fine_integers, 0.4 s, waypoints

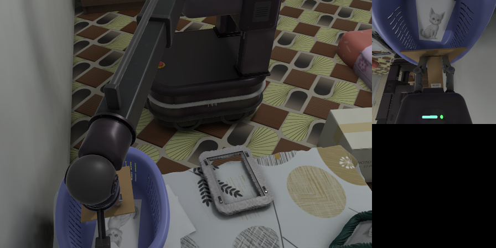R 437 955 168, 1 -41 -91, 100 1 0, 30. Camera 366 1378 773, -15 -70 -70, -98 21 0
43726,95527,16829,19829,19927,-4166,2984

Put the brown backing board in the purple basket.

43693,95536,7062,19825,19920,-4178,0
